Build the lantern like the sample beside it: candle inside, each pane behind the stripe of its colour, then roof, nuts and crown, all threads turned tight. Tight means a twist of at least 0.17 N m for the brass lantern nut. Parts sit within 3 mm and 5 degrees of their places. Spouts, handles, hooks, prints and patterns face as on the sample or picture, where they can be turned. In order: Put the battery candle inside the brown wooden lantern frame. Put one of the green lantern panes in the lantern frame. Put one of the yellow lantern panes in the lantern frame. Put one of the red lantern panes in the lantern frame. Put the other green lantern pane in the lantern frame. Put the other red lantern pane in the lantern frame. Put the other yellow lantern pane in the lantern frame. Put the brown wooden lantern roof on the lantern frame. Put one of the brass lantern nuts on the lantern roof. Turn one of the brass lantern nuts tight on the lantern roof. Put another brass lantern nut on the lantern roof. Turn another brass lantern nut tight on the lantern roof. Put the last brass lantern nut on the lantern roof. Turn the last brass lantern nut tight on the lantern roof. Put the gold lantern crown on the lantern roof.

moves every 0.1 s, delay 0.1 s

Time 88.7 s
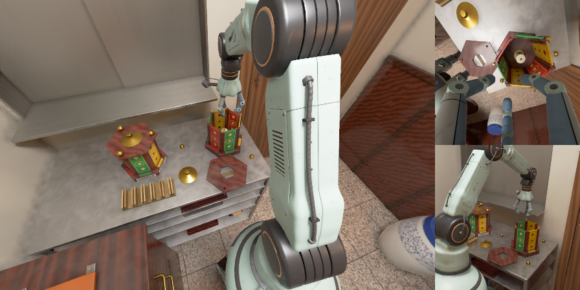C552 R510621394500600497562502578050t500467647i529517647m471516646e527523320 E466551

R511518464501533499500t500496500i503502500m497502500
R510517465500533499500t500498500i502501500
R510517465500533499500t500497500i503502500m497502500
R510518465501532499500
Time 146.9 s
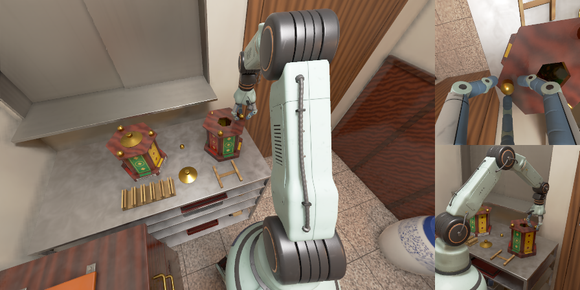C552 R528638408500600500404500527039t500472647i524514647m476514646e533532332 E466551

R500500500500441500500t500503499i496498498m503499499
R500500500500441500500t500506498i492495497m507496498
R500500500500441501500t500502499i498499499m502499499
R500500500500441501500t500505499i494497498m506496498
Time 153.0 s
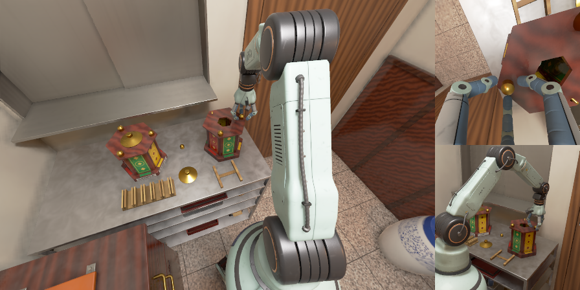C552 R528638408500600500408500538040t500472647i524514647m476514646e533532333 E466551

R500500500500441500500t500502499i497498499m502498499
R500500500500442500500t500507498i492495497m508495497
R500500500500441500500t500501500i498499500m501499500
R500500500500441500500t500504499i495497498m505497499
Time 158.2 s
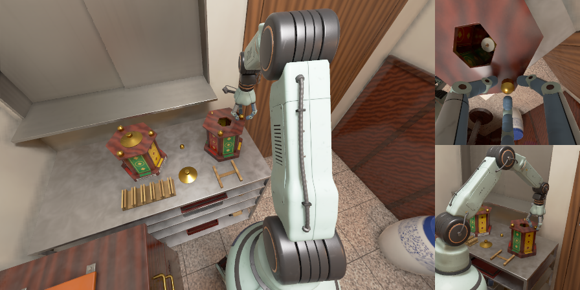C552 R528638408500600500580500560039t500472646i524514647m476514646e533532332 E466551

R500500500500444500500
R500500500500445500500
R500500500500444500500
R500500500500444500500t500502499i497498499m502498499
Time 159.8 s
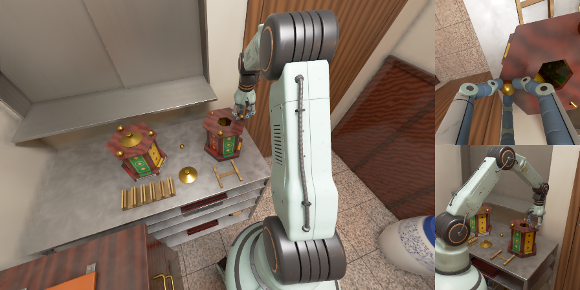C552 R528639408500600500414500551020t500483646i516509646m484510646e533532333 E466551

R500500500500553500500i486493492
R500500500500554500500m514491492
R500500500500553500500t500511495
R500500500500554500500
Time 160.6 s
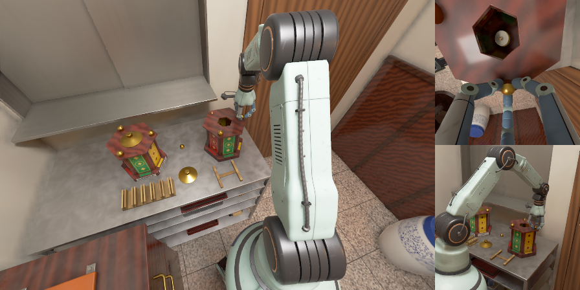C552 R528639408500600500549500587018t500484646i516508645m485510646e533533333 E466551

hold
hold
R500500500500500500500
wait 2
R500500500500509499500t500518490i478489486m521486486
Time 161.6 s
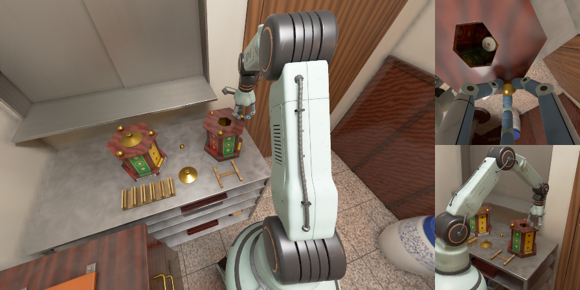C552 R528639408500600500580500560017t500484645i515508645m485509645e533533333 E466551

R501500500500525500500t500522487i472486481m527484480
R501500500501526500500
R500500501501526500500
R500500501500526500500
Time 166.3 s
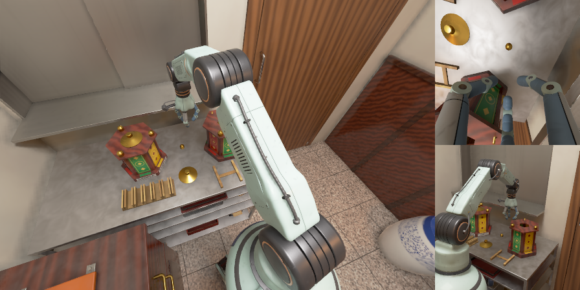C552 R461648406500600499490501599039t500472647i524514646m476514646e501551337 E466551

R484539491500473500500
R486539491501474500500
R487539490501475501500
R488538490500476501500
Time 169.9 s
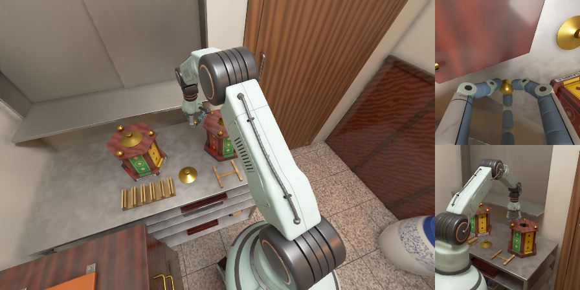C552 R470651409501600502410502456017t500481645i513508645m486508645e506548338 E466551

R523470509499461499500i485489490
R524475509499461499500
R524478509499461500500
R524485507499464501500
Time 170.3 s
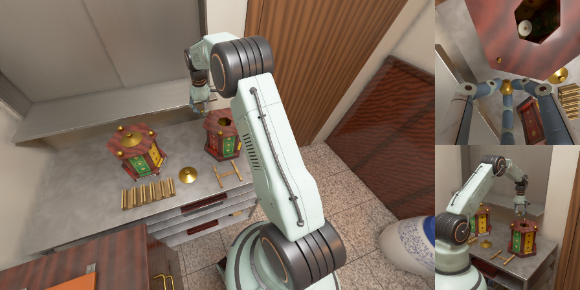C552 R482635414502600501457502410017t500481646i513508645m487508645e512543337 E466551

R522491505499467501500
R517497504500475500500
R511502503500485500500
R505503501500493500500
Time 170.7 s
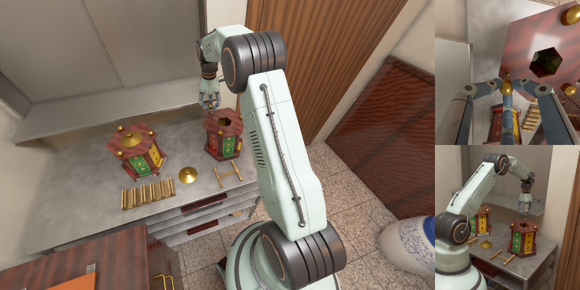C552 R491631416500600501503501400017t500481646i514508645m487508645e517541337 E466551

R501502500500498500500
hold
hold
R500501500
R500503500
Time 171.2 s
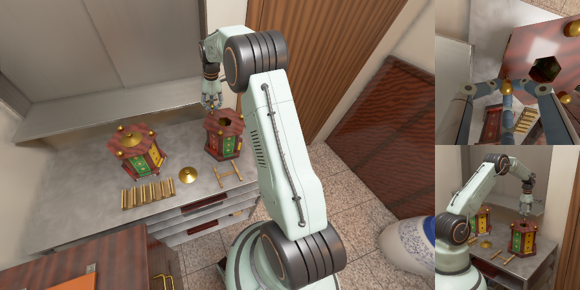C552 R492632416500600501509501400017t500481646i514508645m487508645e517541337 E466551

R500505500
R500505499499500500500
R500505499
R500505500
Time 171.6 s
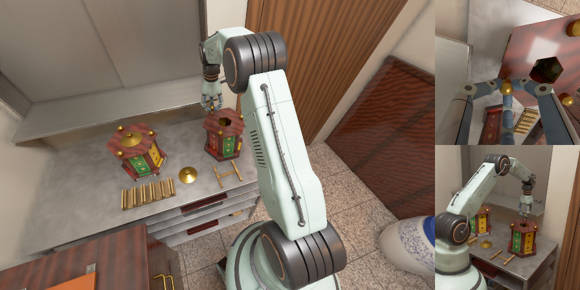C552 R492634416500600500509500400017t500481646i514508645m487508645e517542338 E466551

R499505500
R499505500
R500505500
R500505500
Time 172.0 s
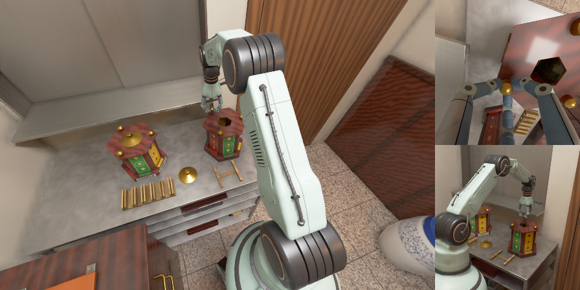C552 R492636416500600500509500400017t500481646i514508645m487508645e517543339 E466551

R500505500
R500505500t500515493m515489491
R500504500
hold
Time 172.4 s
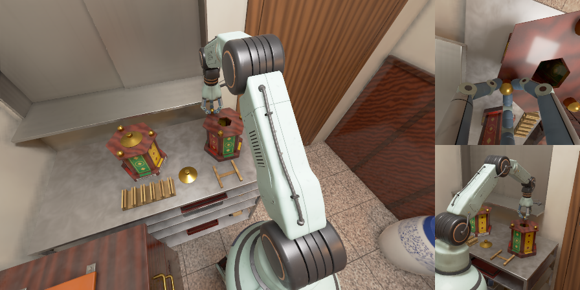C552 R492638416500600500509500400017t500481646i513508645m486508645e517544339 E466551

hold
hold
R500500500500513500500t500514493i486489491m514489491
R500500500500527500500t500513494i487489492m513490492
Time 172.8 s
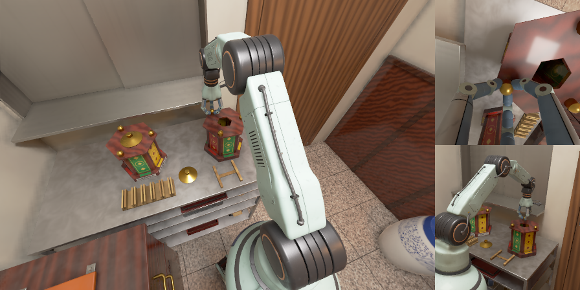C552 R492639416500600500509500400017t500482645i513508645m486508645e517544339 E466551

R500500500500540500500i488490492
R500500500500549500500t500512494
R500500500500555500500i488490493m512490493
R500500500500555500500
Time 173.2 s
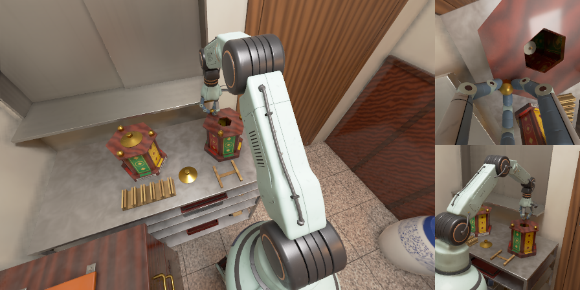C552 R492639416500600500446500416018t500481645i514508645m486508645e517544339 E466551

R501500500499554500500
R501500500499555500500
R501500500500555500500
R501500500500555499500
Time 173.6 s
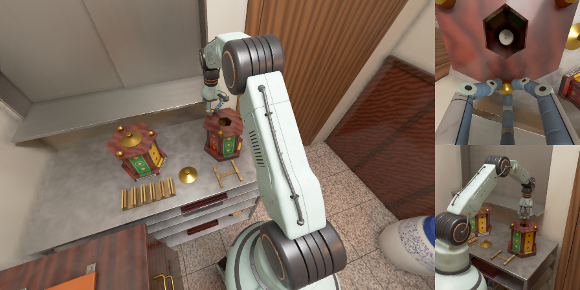C552 R492639416500600500401500483018t500481645i514508645m486508645e517544339 E466551

R501500499499555500500
R501500499500555500500
R501500499500556500500
R501500499499556500500
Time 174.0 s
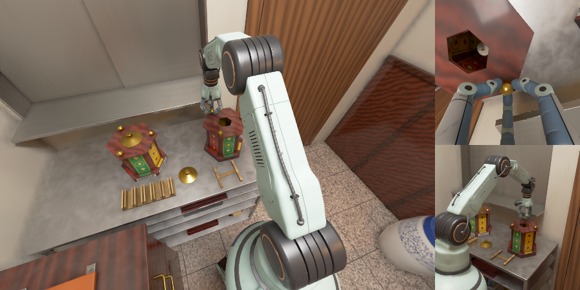C552 R492639416500600500415500552018t500482645i514508645m486509645e517544339 E466551

R501500499499556500500
R501500499500554500500
R500500498500555500500
R500500498500555500500
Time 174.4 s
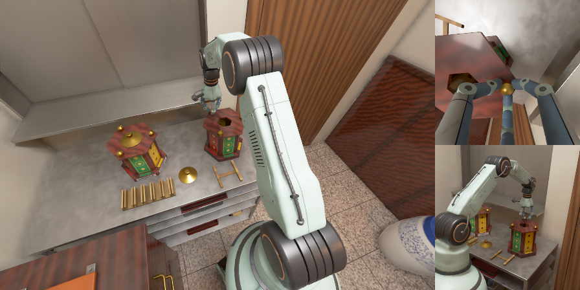C552 R492639417500600500491500600018t500482645i514508645m486509645e517544339 E466551

R500500499499555500500
R500500499499555500500
R500500498500556500500
R500500498500556500500
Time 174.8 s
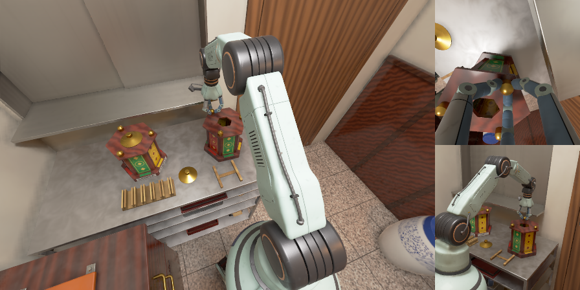C552 R492639417500600500568500574018t500482645i514508645m486509645e517544340 E466551

R499500499500555500500
R499500499500555500500
R499500499500556500500
R499500499500555500500
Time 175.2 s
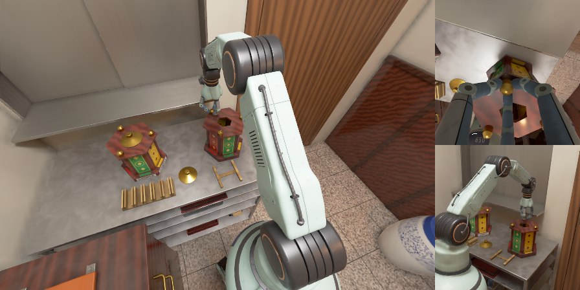C552 R492639417500600500600500500018t500481645i514508645m487509645e517544339 E466551

R499500499500556500500
R499500500499553500500t500509497i490493495m508492495
R499500500499544500500t500503499i497498499m503497499
R499500500500531500500t500499500i501501500m499501500
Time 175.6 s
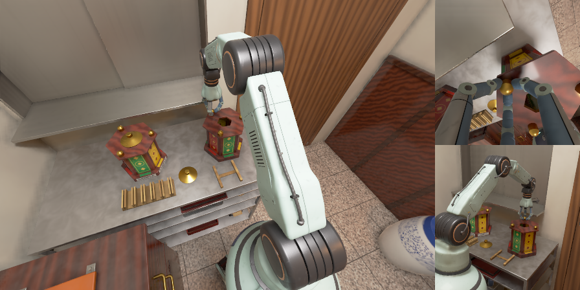C552 R492639416500600500570500428018t500481646i514508646m486509645e517544339 E466551

R500500500500505500500t500497500i503501500m497501500
R500499500500479500500t500495500i504502500m496502500
R500499500500459500500t500492500i508505500m491504500
R500499500500447500500t500495500
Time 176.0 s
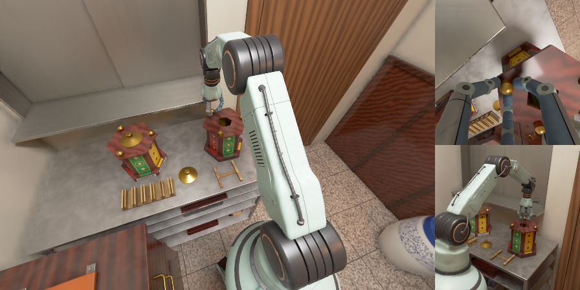C552 R492638416500600500568500427025t500478646i517510646m484510646e517544339 E466551

R500500500500443500500m494502501
R500500500500442500500t500499501
R500500500500441500500
R500500500500441501500
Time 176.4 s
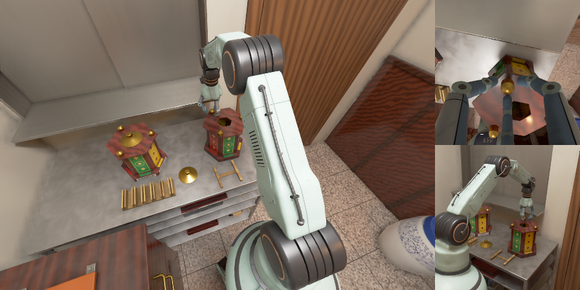C552 R492638416500600500599500512039t500472647i524514646m476514647e517544339 E466551

R500500500500442501500i500500501
R500500500500441500500
R500500500500441500500
R500500500500441500500
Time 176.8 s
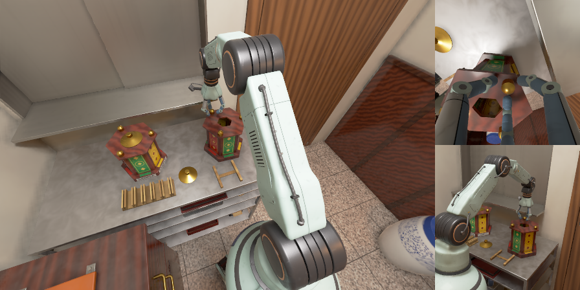C552 R492638416500600500553500585040t500472647i524514647m476514647e517544339 E466551

R500500500500441500500
R500499500500440500500
R500499500500442500500
R500500500500442500500
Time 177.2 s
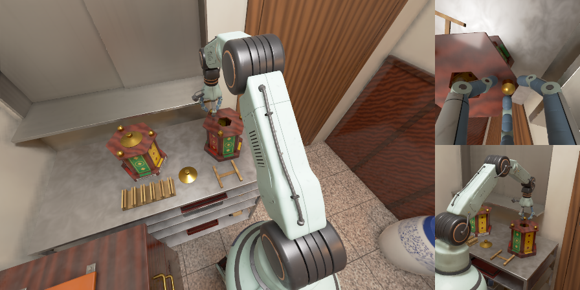C552 R492638416500600500467500595040t500472647i524514647m476514647e517543339 E466551

R500500500500442500500
R500500500499441500500
R500500500500440500500
R500500500500441500500
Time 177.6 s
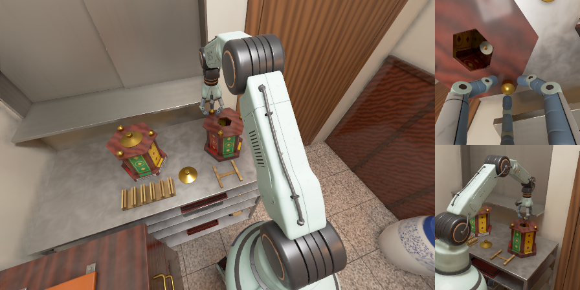C552 R492638416500600500406500535040t500472647i524514647m476514647e517544339 E466551

R500500500500441500500
R499500500500440500500t500502499i498499499m502499499
R500500500500441500500t500502500i499499500m501500500
R500500500500442500500t500501500
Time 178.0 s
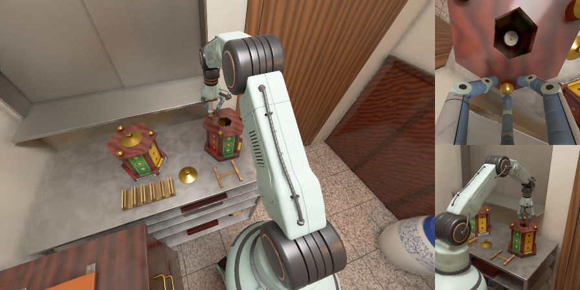C552 R492638416500600500414500449038t500473646i523514647m476513646e517544339 E466551

R500500500500441500500t500504499i495497498m505498499
R500500500500443500500t500505500i496498500m504498500
R500500500500452500500i496498500m506497500
R500501500500465500500t500504501i497498501m503498501
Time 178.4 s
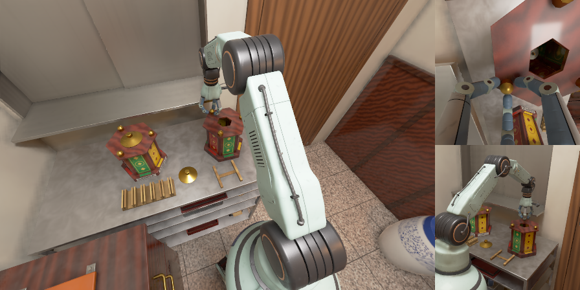C552 R492638416500600500473500404031t500476646i520511646m480512646e517544339 E466551

R500501500500480500500t500505500i496498500m504498500
Rt500505500i496498500m504498500
Rt500504498i495497498m505497498
Rt500508496i490494495m510494495
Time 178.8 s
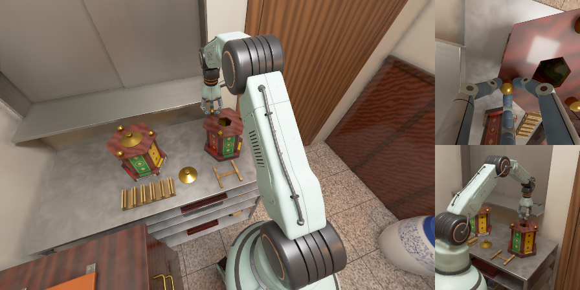C552 R492638416500600500507500400021t500481647i516509647m484510647e517544339 E466551

R500500500500502500500t500512493i486492491m515491491
R500500500500513500500t500512494i486492492
R500500500500528500500
R500499500500543500500m513491492
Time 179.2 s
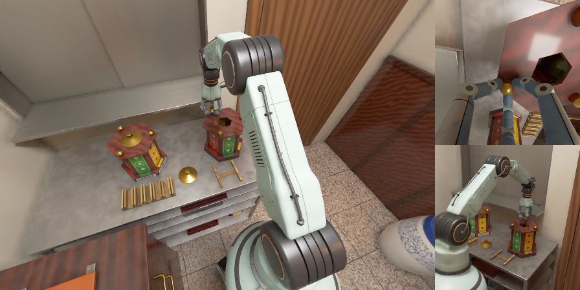C552 R492638416500600500493500400018t500482646i515508645m486509646e517544339 E466551

R500499500500553500500
R500499500500558500500
R500499500500558500500
R500500500500559500500
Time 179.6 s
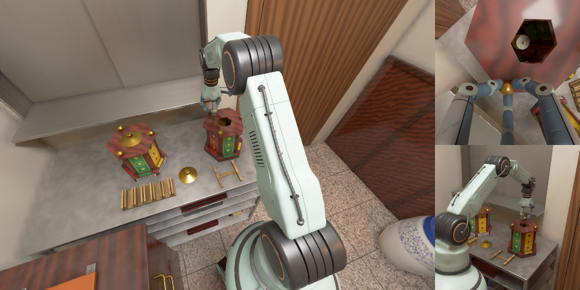C552 R492638416500600500424500435018t500482646i515508646m486509646e517544339 E466551

R500499500500559500500
R501499500500559500500
R501499500500560500500
R501499499500559500500
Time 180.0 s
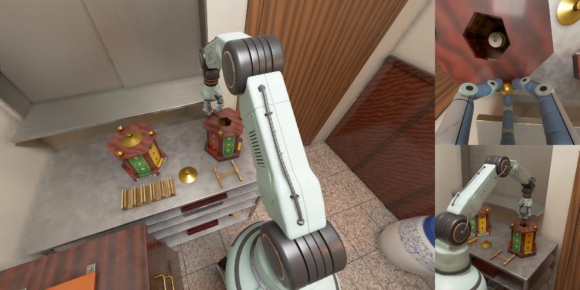C552 R492639416500600500402500518018t500482646i515508646m486509646e517544339 E466551

R501499499500559500500m512490492
R501499499500559500500
R501499499499560500500
R501500499499559500500
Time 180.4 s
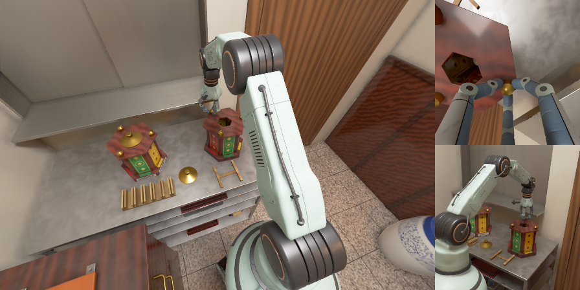C552 R492639416500600500452500588018t500483646i515509646m486509646e517544339 E466551

R501500499500559499500
R500499499500558499500
R500499499500559500500
R500499499500559500500
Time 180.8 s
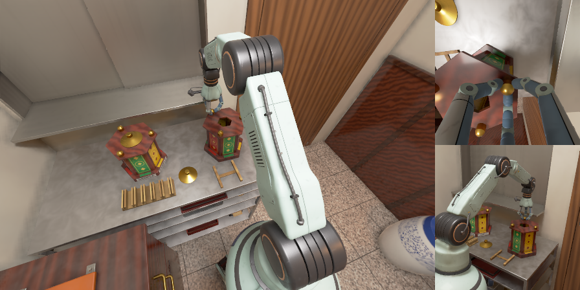C552 R492639417500600500528500596018t500483646i515509646m486509645e517544339 E466551

R500499499500560500500
R500499499500558500500i486492492m512489492
R500499499500559500500
R500499499500558500500
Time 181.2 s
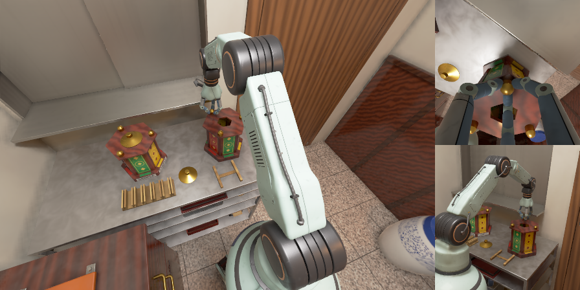C552 R492639417500600500596500528018t500482646i515509646m486509645e517544339 E466551

R499499499500558500500
R499499499500559500500
R499499499500557500500t500508496i489494494m509491494
R499499499500547500500t500503499i496498498m503497498
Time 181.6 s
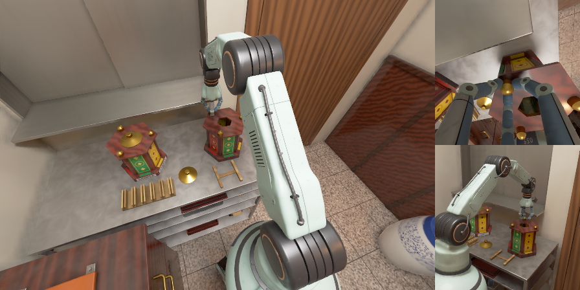C552 R492639416500600500583500444018t500482646i515508646m486509645e517544339 E466551

R499499499500534500500t500499500i501501500m499501500
R499499500500507500500t500497500i502502500m497502500
R500498500500479500500t500495500i504503500m496502500
R500499500500459500500t500492500i507504500m492504500
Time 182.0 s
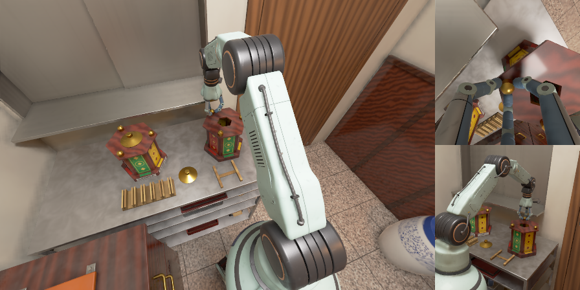C552 R492638416500600500563501422024t500480646i518510646m484511646e517544339 E466551

R500499500500447500500
R500500500500441500500m495502501
R500500500500442500500
R500500500500442500500
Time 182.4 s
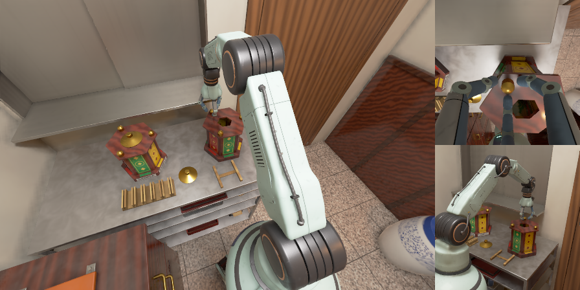C552 R492638416500600500599500490039t500472646i524514646m477514646e517544339 E466551

R500500500500440500500
R500500500500441500500
R500500500500440500500
R500500500500441500500
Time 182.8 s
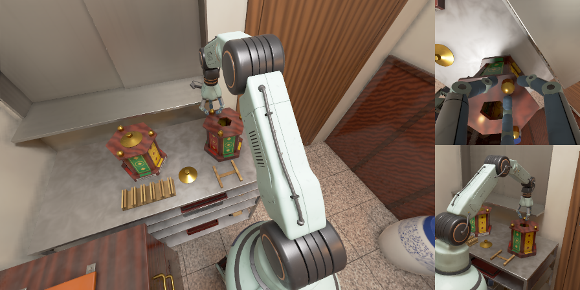C552 R492638416500600500570500571039t500472646i524514646m476514647e517544339 E466551

R500500500500442500500
R500500500500441500500
R500500500500441500500
R500500500499442500500
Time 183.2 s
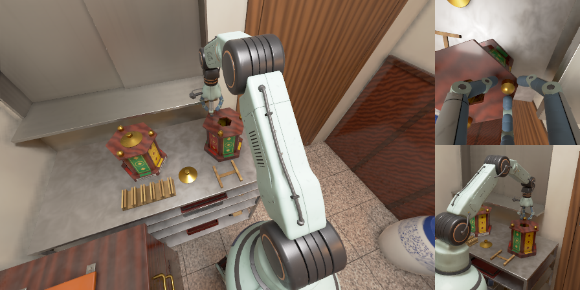C552 R492638416500600500490500599039t500472646i524514646m476514647e517544339 E466551

R500500500499440500500
R500500500500441500500
R500500500500442500500
R500500500500440500500
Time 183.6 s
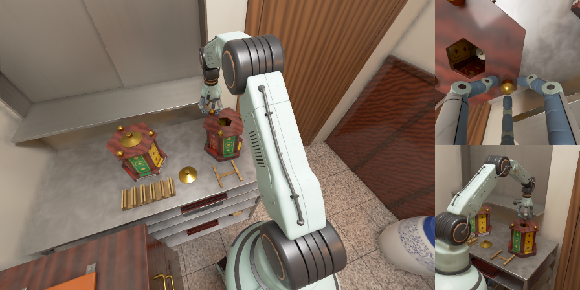C552 R492638416500600500423500564039t500472646i524514646m476514647e517544339 E466551

R500500500500440501500
R500500500500441501500
R500500500500442500500m501499500
R500500500500442500500t500503499i495497499m505497498
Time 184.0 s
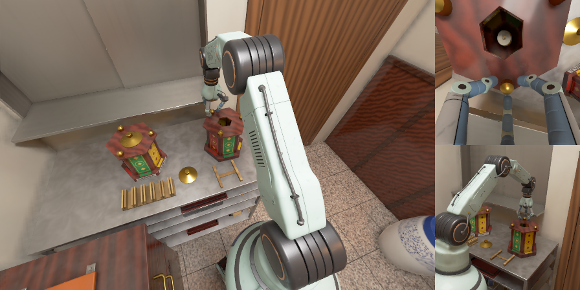C552 R492638416500600500405499469039t500472646i524514646m476514647e517544339 E466551

R500500500500442500500t500503500i497498500m502498500
R500500500500440500500t500503500i496498499m504498499
R500500500500443500500t500502501i498499501m502499501
R500501500500452501500t500506501i497499501m503498501
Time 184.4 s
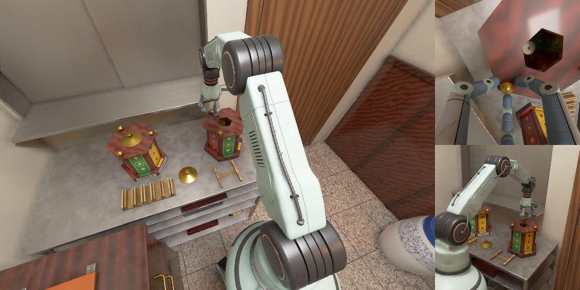C552 R492638416500600499453500412032t500475646i521512646m479512646e517544339 E466551

R500502500500465501500t500504501i497499501m503498501
R500501500501481500500t500505500i496498500m504498500
R500500500501493500500t500502500i498498500m502499500
R500500500500499500500t500505498i495497498m505497498
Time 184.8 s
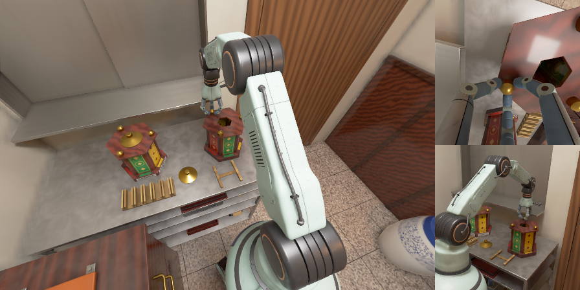C552 R492638416500600500506500400023t500480647i517510647m483510647e517544339 E466551

Rt500509496i490494495m510494495
Rt500510495i490494494m511494494
R500500499500502500500t500511496i489494495m512493494
R500500499500514500500i489494495
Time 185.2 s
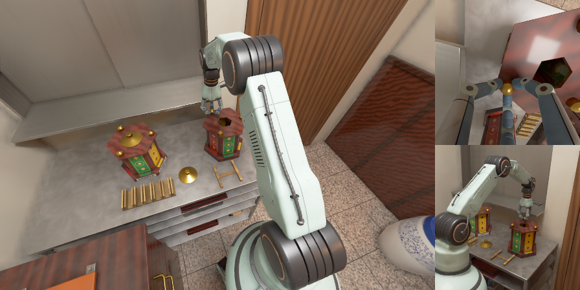C552 R492639416500600500506500400019t500482646i515509646m485509646e517544339 E466551

R500499499500528500500t500511496
R500500499500542500500t500512495i487494494m513492493
R500500499500553500500t500513494i485493492m514491492
R500500499499558500500
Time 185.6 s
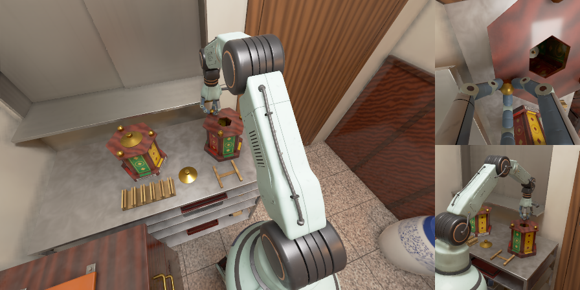C552 R492639416500600500459500409018t500482647i515508646m485509646e517544339 E466551

R500500500499560500500
R500500500500559500500i486494493
R500500499500559499500
R500500499500559500500
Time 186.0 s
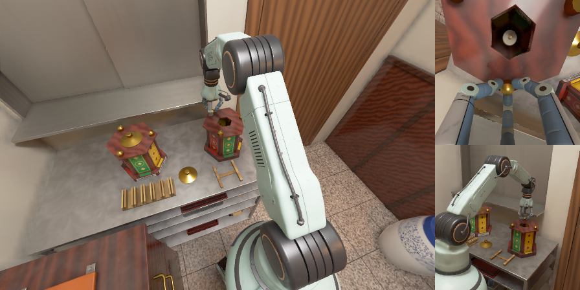C552 R492639416500600500403500474018t500483647i515508646m485509646e517544339 E466551

R500500500500559500500
R500500500500559500500
R500500499500560500500
R500500499500559500500
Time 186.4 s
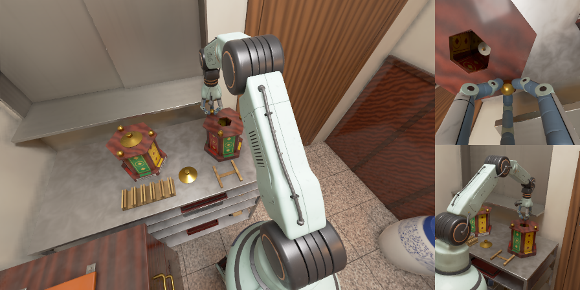C552 R492639416500600500413500550018t500483646i515509646m485509646e517544339 E466551

R500500500499560500500
R500500500500559500500
R501500500500559500500t500511495m513490492
R501500499500559500500
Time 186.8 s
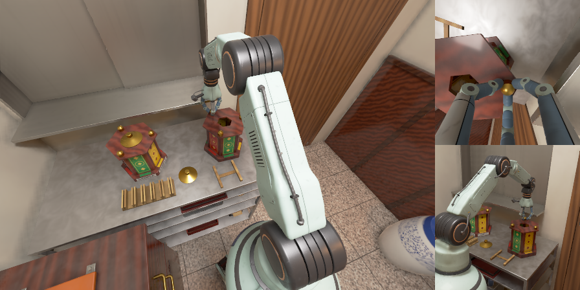C552 R492639416500600500494500600018t500483646i515509646m485510646e517544339 E466551

R501500499500560500500
R500500499500559500500
R501499499500559500500
R501500499500559500500
